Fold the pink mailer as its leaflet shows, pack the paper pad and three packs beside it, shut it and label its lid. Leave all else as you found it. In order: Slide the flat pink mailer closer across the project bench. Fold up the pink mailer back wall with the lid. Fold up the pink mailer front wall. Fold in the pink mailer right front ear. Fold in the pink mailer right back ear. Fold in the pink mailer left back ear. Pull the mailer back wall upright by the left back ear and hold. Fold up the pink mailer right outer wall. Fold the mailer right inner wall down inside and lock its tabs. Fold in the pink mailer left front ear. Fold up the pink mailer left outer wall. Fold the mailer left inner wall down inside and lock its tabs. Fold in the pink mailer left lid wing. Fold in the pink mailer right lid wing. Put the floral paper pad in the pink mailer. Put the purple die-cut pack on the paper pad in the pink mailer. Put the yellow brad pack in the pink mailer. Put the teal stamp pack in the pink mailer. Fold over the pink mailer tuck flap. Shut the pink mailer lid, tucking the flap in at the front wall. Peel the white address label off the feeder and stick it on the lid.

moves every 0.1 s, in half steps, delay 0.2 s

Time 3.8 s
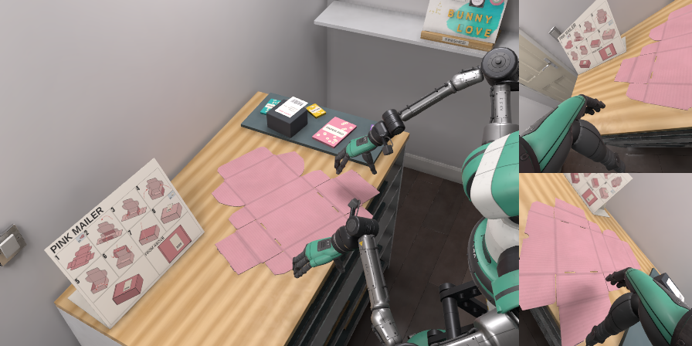C544 R554805569500600500401500513096t515488623i521606624m504606625r487607622l472604602e651713568 L517795464500600499599499488096t515512623i521394624m504394625r487393622l472396602e558770380

hold
B501501496
B503504486
B505508471
B508512457
B511516446
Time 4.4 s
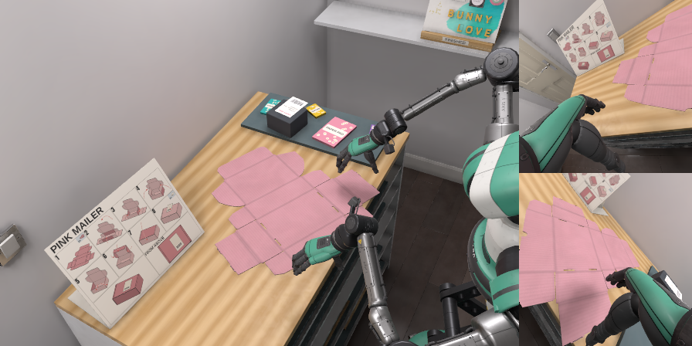C544 R558805571500600500402500517096t515488623i521606624m504606625r487607622l472604602e655713566 L516795468500600499599500484096t515512623i521394624m504394625r487393622l472396602e553770382

B513518438
L498500499 B514519431
B514520427
B514521427
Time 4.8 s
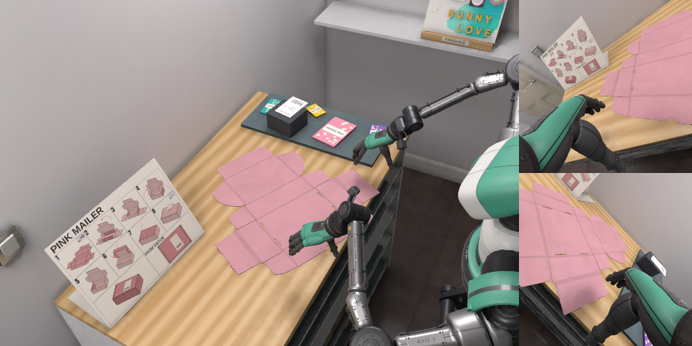C544 R574805578500600500406500535096t515488623i521606624m504606625r487607622l472604602e669713556 L515795485500600499594499466096t515512623i521394624m504394625r487393622l472396602e536770394

B514520431
B513518437
B511515445
B509512456
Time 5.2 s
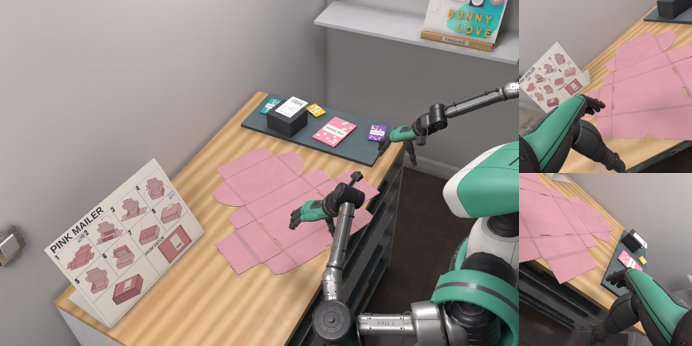C544 R595805583499600500416500554096t515488623i521606624m504606625r487607622l472604602e683713542 L517795504500600499585499447096t515512623i521394624m504394625r487393622l472396602e519770411

B506508469
B503505483
R503498499
hold
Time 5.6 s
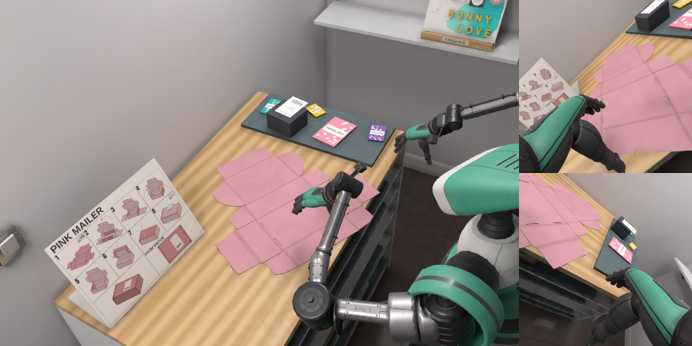C544 R605805584499600500422500562096t515488623i521606624m504606625r487607622l472604602e689713534 L520795513500600499579499439096t515512623i521394624m504394625r487393622l472396602e512770420

hold
hold
hold
hold
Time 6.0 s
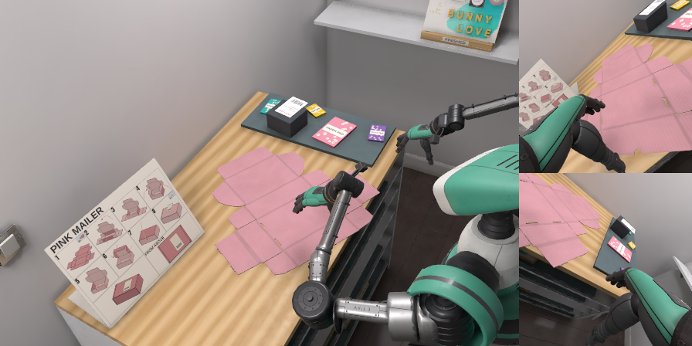C544 R605805584499600500422500562096t515488623i521606624m504606625r487607622l472604602e689713534 L520795513500600499579500439096t515512623i521394624m504394625r487393622l472396602e512770420

hold
R500500500
R496502503e508516506
R493504505e513530513
R490506506497502501500e516540517
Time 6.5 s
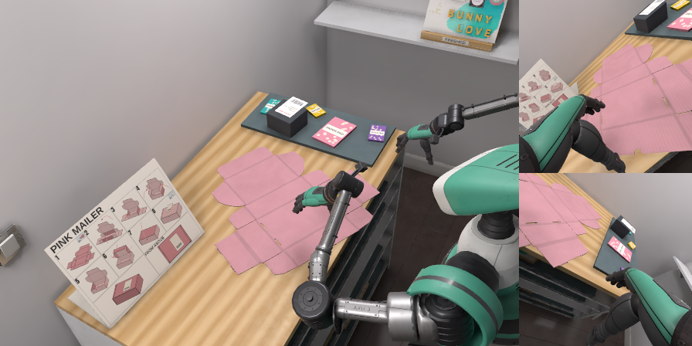C544 R605805584500600500422500562096t515488623i521606624m504606625r487607622l472604602e689714534 L520795513500600499579500439096t515512623i521394624m504394625r487393622l472396602e512770420

R487506507e516548522
R482508509498502499500e516560526
R477508511e512570529
R470510511500504500500e507580530
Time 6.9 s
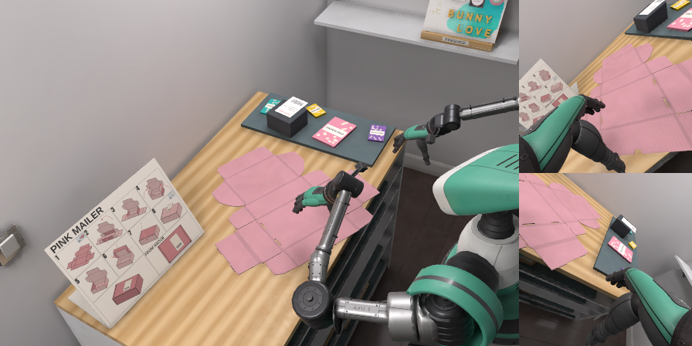C544 R602806586499600498422501563096t515488623i521606624m504606625r487607622l472604602e693725539 L520795513500600499579500439096t515512623i521394624m504394625r487393622l472396602e512770420

R464506513500506500500e500584531
R456504511500506500500e487590534
R450500511502506501500e476596535
R444498510503508499500
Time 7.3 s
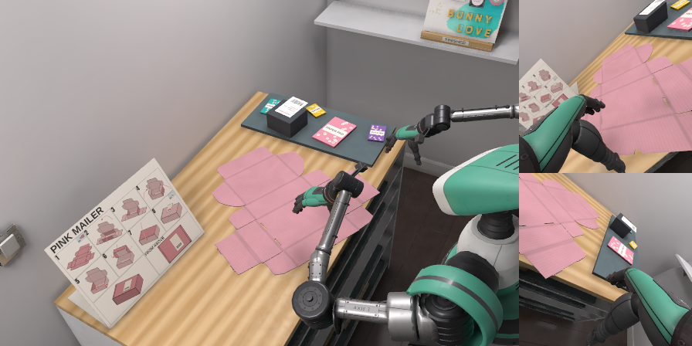C544 R594808588500600498425501566096t515488623i521606624m504606625r487607622l472604602e692743546 L520795513500600499579500439096t515512623i521394624m504394625r487393622l472396602e512770420

R438492507503510499500
R435490501503510499500
R430480496504510502500e427574524
R428474491502512501500
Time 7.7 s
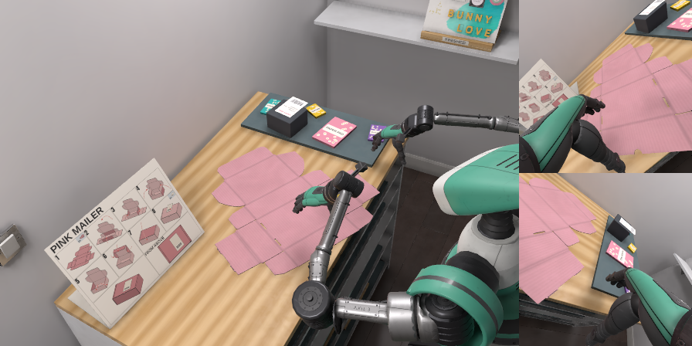C544 R581807590500600499430501571096t515488623i521606624m504606625r487607622l472604602e682764553 L520795513500600499579500439096t515512623i521394624m504394625r487393622l472396602e512770420

R431470485503512499500
R434468480503512499500e412548509
R437466477502510501500e413542503
R443466476502510501500e420532500
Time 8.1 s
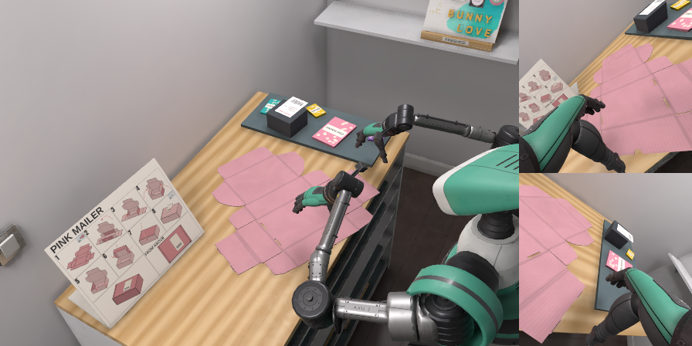C544 R566801587500600500436500577096t515488623i521606624m504606625r487607622l472604602e663776556 L520795513500600499579500439096t515512623i521394624m504394625r487393622l472396602e512770420

R451464473502510501500e425520498
R460466473500508500500e435514496
R467472477500506500500e446508495
R476478481500506500500e458504494
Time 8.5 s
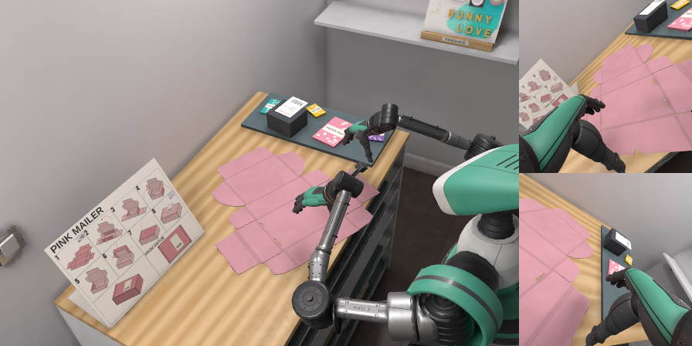C544 R555794581500600500442500582096t515488623i521606624m504606625r487607622l472604602e647781556 L520795513500600499579499439096t515512623i521394624m504394625r487393622l472396602e512770420

R485484486e470502496
R492490494500502500500
R497498496
hold
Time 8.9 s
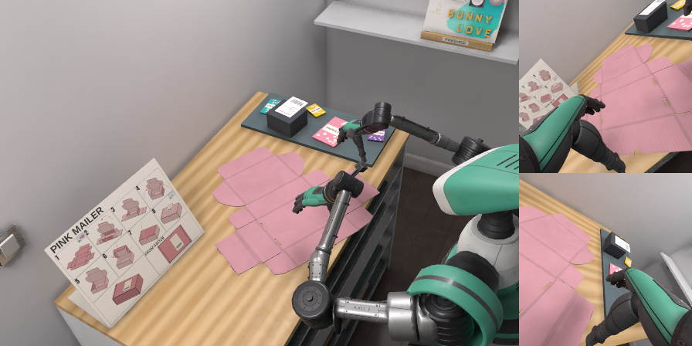C544 R551790578500600500445500583096t515488623i521606624m504606625r487607622l472604602e640782555 L520795513500600499579499439096t515512623i521394624m504394625r487393622l472396602e512770420

R500500500
hold
R500502500 L500502500
R500514500e491526495 L500514500e505540507
R499532502e483556494 L500532500e512582517
R497550501e479574492 L499550502498500499500e512606522
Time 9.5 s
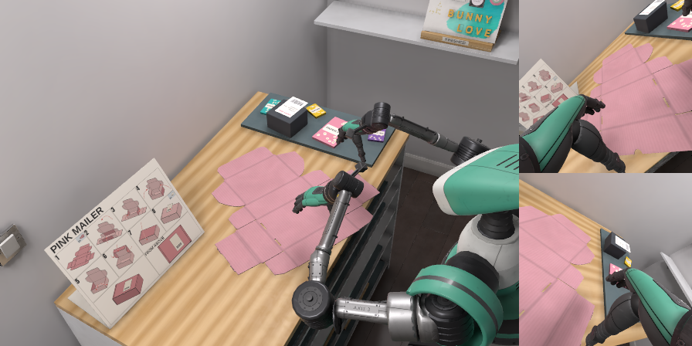C544 R550791578500600500445500583096t515488623i521606624m504606625r487607622l472604602e640784555 L520795513500600499579500439096t515512623i521394624m504394625r487393622l472396602e512773421

R497554501e481576493 L496554503e514604521
R498546499e482570495 L497548501e512594520
R503538499e481566497 L501540498e512588520
R503528499e476562499 L504530497e512582524
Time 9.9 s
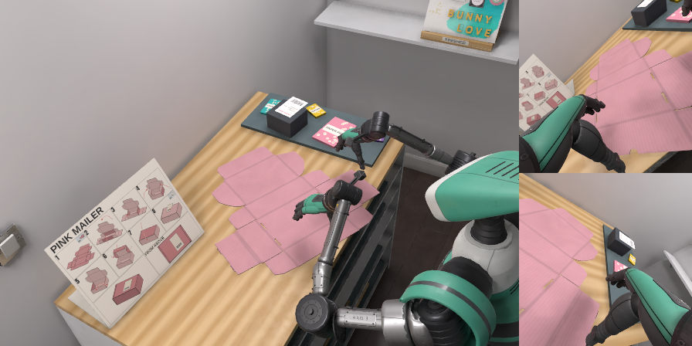C544 R550802578500600499445501583096t515488623i521606624m504606625r487607622l472604602e636800553 L519806513501600499579499439096t515512623i521394624m504394625r487393622l472396602e515795425

R503512499e473550500 Le514570530
R501496498502500501500e480526499 L503498499502500501500e513540522
Le507512508
L501496498
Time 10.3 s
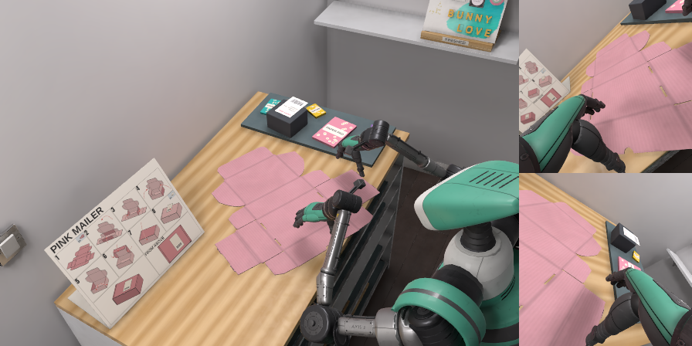C544 R550807578500600499445501583096t515488623i521606624m504606625r487607622l472604602e631811553 L520811513501600499579499439096t515512623i521394624m504394625r487393622l472396602e518810430

hold
hold
R497510501499500497500 L456506502498506499500
R497516501497500496500 L412508501496512498500
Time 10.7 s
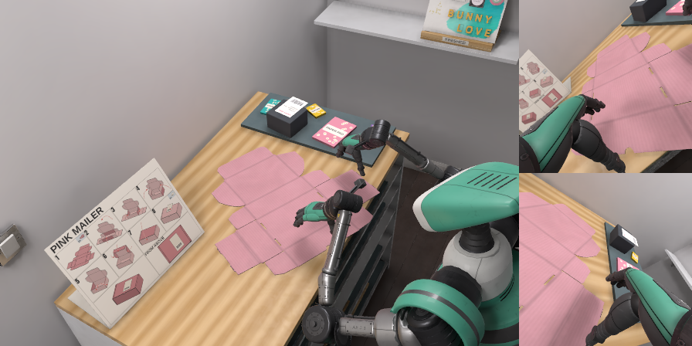C544 R551806578500600500445500583096t515488623i521606624m504606625r487607622l472604602e631810553 L520811513500600500579500439096t515512623i521394624m504394625r487393622l472396602e518809430

R495518502495498497500 L394510498497514496500
R495518502495498497500 L394508500497514496500
R496518503496500498500 L396508501496514498500
R498518504496500498500 L394508500498514499500
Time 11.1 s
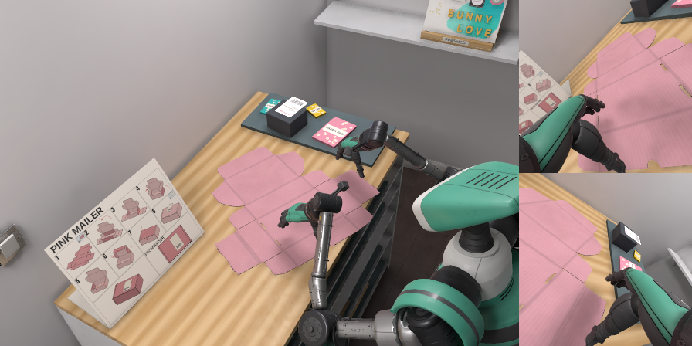C544 R550809578502600497444503583096t515488623i521606624m504606625r487607622l472604602e631811552 L502813513502600497574496432096t515512623i521394624m504394625r487393622l472396602e515807425

R498516504496500498500 L394508500499514497500
R497516501497500496500 L393506500499514497500
R496518500497500496500 L394508500498514499500
R496518503496500498500 L394508502496512498500
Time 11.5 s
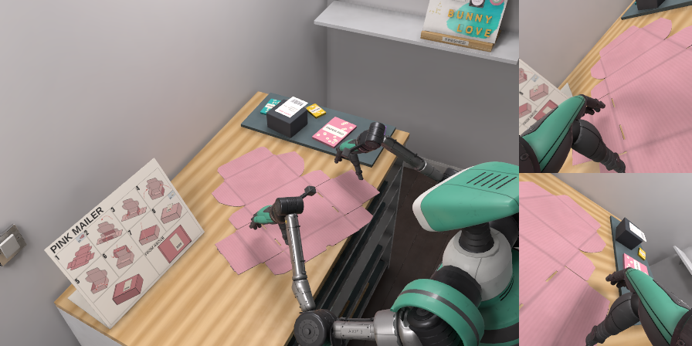C544 R549813579503600495444506583096t515488623i521606624m504606625r487607622l472604602e631812552 L480815513505600494566493425096t515512623i521394624m504394625r487393622l472396602e512802425

R496516503495500497500 L394508502496512498500
R496514503 L402506504498514499500
R499510502498500499500 L438504502
hold
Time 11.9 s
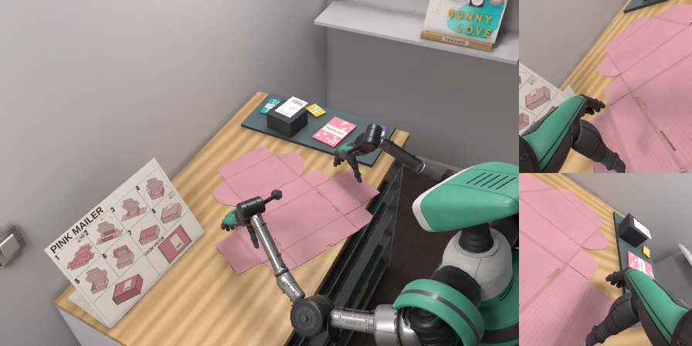C544 R548817579506599492444510583096t515488623i521606624m504606625r487607622l472604602e630813551 L457817514506599491558489419096t515512623i521394624m504394625r487393622l472396602e511790433

L498498499
R501498498
hold
hold
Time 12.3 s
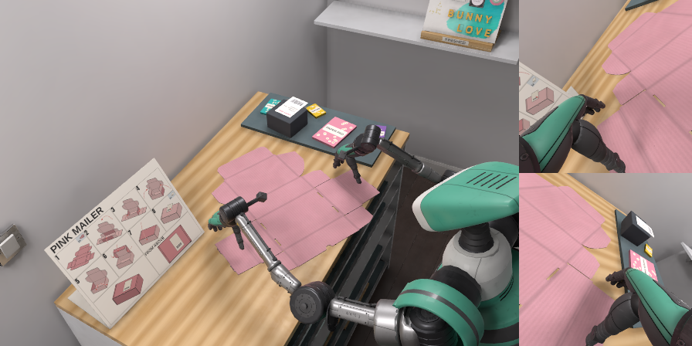C544 R548818579506599491444511582096t515488623i521606624m504606625r487607622l472604602e630813551 L452817514506599491556489418096t515512623i521394624m504394625r487393622l472396602e511789434

R501524498 L499522502
R501544498 L498544504500502500500
R500542500 L499542502
R500524500 L500526500
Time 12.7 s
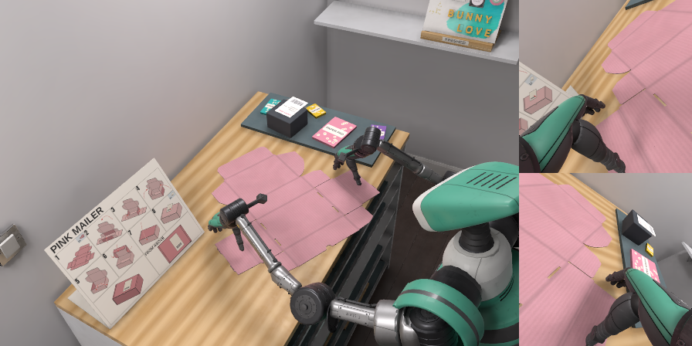C544 R549823579506599491444511582096t515488623i521606624m504606625r487607622l472604602e632815550 L452822514506599491555489417096t515512623i521394624m504394625r487393622l472396602e511791434

R501514498 L500510500
hold
hold
hold
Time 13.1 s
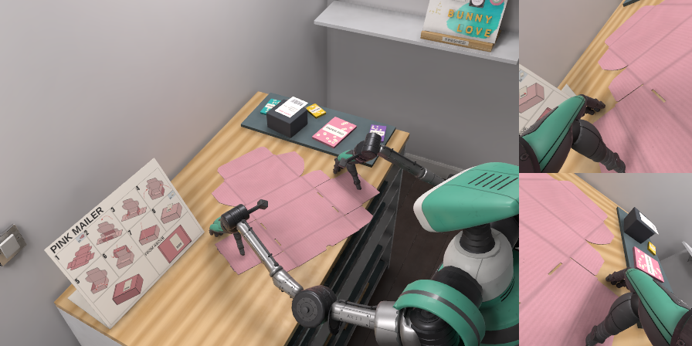C544 R549825579505600493444509583096t515488623i521606624m504607624r487607622l472604602e633816549 L452824514505600492555490417096t515512623i521394624m504393625r487393622l472396602e512792434

R500508500m500500501
L501508498
R504506493 L505506491
R507504486m500500502 L508506484
R510504485m500498502 L513504479496498498500m500503501
